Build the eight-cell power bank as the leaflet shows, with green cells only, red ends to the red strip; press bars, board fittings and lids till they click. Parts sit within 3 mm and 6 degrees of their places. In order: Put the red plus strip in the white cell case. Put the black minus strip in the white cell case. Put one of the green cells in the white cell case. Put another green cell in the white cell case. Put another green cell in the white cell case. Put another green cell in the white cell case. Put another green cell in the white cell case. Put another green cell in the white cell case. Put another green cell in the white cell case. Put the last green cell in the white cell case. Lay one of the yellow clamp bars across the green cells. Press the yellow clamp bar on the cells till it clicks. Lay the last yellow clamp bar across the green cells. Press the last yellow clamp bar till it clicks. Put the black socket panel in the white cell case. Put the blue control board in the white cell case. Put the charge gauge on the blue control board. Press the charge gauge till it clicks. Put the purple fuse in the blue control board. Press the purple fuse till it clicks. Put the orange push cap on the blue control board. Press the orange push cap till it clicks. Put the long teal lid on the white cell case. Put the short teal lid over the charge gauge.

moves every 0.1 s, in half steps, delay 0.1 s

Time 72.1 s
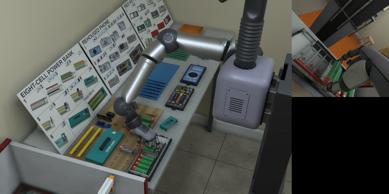C537 R501752501500600500591500458040t512503605i513573606m505538552r492536547e520662547

R507508490
hold
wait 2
R503502500501502502500
R506504501501504502500
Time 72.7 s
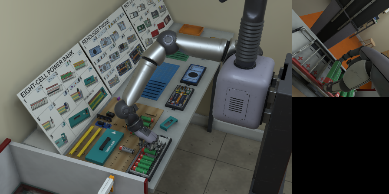C537 R502753499500600500592500460040t512503605i513573606m505538552r492536547e520663545

R504508502
R503512500
R502514499
R502516499t501517499i501484499
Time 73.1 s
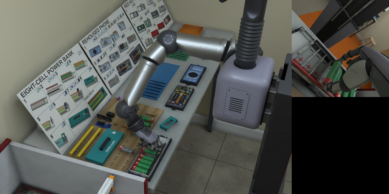C537 R502754499499600500591501459040t512503605i513573606m505538552r492536547e520663546

Rt500506500i500494500
R500508500t500499500i500501500
Rt500498500i500502500
Rt500497500i500503500
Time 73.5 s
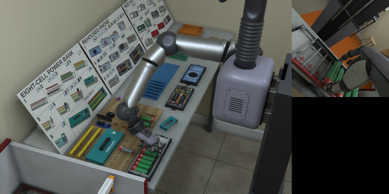C537 R503756499499600500591501458042t512502605i513574605m505538552r492536547e520664545

Ri500503500
hold
Rt500501500
Rt500501500i500503500m500499502r500499502
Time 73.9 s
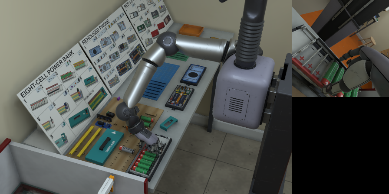C537 R502756499499600500591501458047t512499605i513578605m505538552r492536547e520664545

Rt501500500m500499506r500499504
Rt501499500m500499507r500499504
Rt501498500m500499506r500499505
Rm500500504r500499505
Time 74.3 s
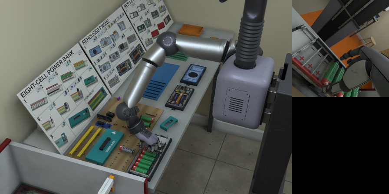C537 R502756499499600500591501458047t512499605i513581605m505536557r492535550e520664545

Rm500500503
hold
R500500500r500500501
R498490504
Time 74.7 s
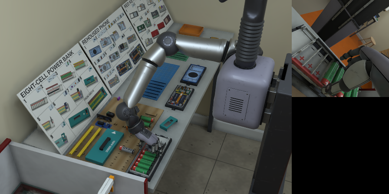C537 R502756499499600500591501458048t513497605i513581605m505536562r492534555e520664545

R495480514i500501500
R483478543
R470482576
R455490607500498500500
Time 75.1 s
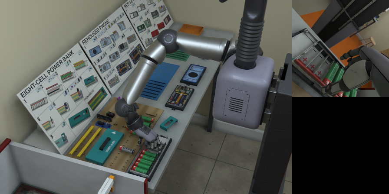C537 R501753503499600500591501459049t513497605i512582605m505536562r492534555e520663547

R448498623
R449504624
R453510613500498497500
R465518587
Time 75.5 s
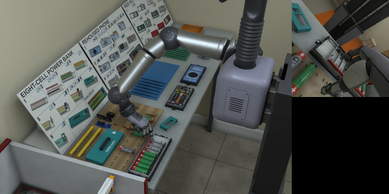C537 R493752521499600500591501459049t513497605i512582605m505536562r492534555e522664554

R477524555
R489522528
hold
hold
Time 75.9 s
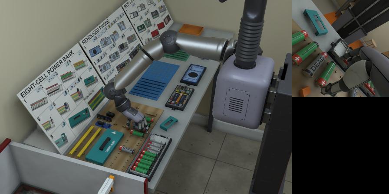C537 R489755530501600500592499460049t513497605i512582605m505536562r492534555e522669556

hold
R500502500
hold
R500504500
R499512498
R500522497
R500526497
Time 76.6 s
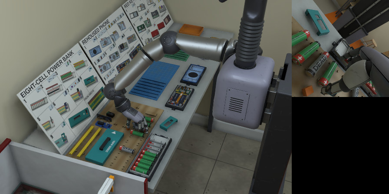C537 R489756531500600500592500460049t513497605i512582605m505536562r492534555e522669556

R502526499
R500518500
hold
hold
